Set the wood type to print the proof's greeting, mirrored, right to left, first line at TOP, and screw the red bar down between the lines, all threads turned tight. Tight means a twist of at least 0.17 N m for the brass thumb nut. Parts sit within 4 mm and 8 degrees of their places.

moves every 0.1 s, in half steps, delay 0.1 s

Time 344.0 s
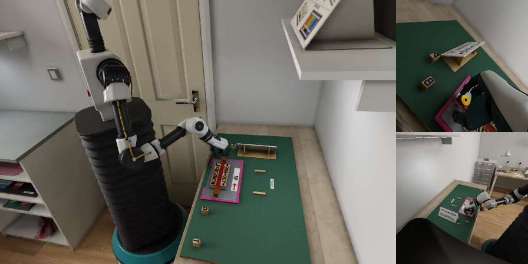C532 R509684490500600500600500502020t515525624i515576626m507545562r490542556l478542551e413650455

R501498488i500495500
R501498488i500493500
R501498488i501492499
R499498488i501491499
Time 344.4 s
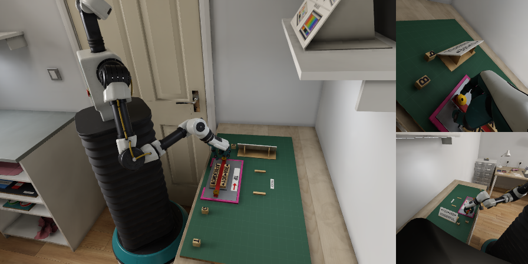C532 R510684487500600500600500502019t515525624i514575626m507545562r490542556l478542551e414648452

R495498488i501491498
R491498489i501490498
R489498489i501490498
R489498491i501490498
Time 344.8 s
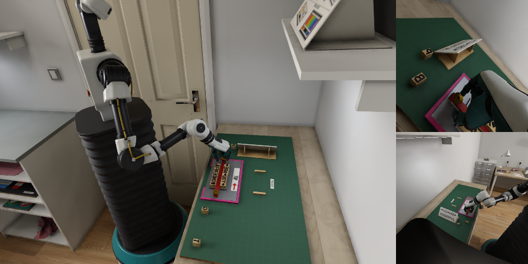C532 R510685485500600500600500502018t515525624i514572625m507545562r490542556l478542551e414646448

R490498493i501490498
R488496497i501490498
R486496501i501491498
R486496505i501493499
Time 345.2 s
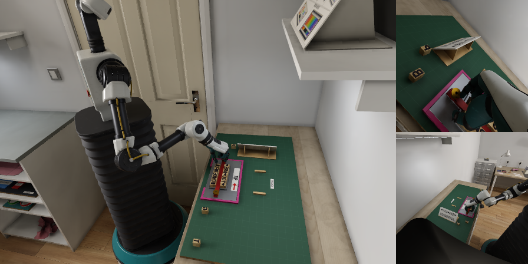C532 R508685482500600500600500502016t515525624i515567625m507545562r490542556l478542551e413645445

R486496505i501494499
R486496507
R489498509i501498500
R491498513i500501500
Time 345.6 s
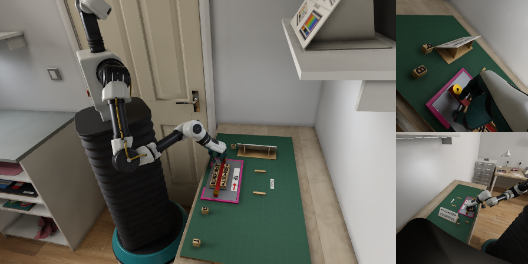C532 R505684483500600500600500502013t515526624i516561624m507545562r490542556l478542551e411644443

R493498514t500499500i499504501m500500502r500500501l500499501
R495498514i499505501
R497498514i499506501r500500501
R497498516i500506501
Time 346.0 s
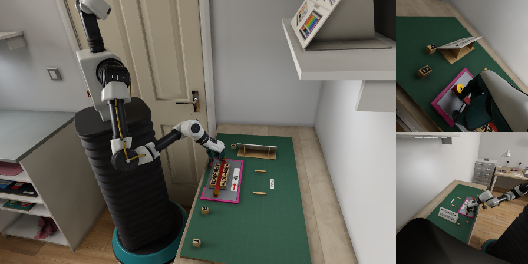C532 R504685485500600500600500502014t515525624i515563624m507545564r490542557l478541551e409646446

R499498518i500506501
R503500518i500506501
R507500518i500507501
R509500515
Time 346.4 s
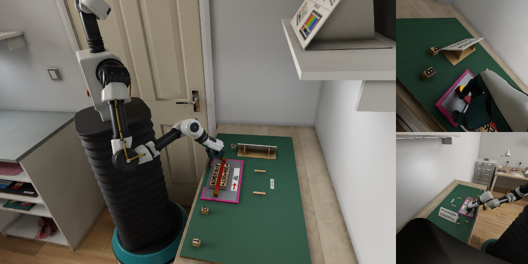C532 R503684487500600500600500502015t515525624i515564624m507545564r490542557l478541552e408648450

R509500515i499508502
R509500513i499509502
R511500511i499510502
R514498507i499510502
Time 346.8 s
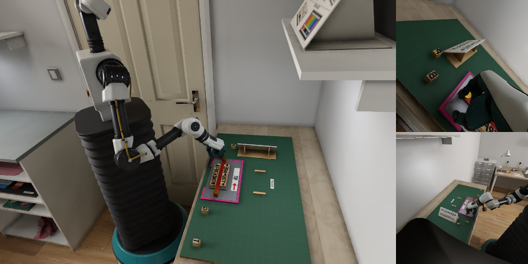C532 R504685490500600500600500502015t515525624i516565625m507545564r490542557l478541552e409650454

R516498505i499511501
R518498503
R516498501i498509501
R514498497
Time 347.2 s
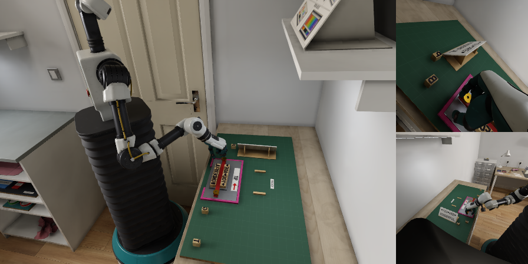C532 R507685491500600500600500502018t515525624i516571625m507545564r490542557l478541552e411650456

R510498493i498503500
R507498490i499500500
R505498490i499497499
R505498490i500495499
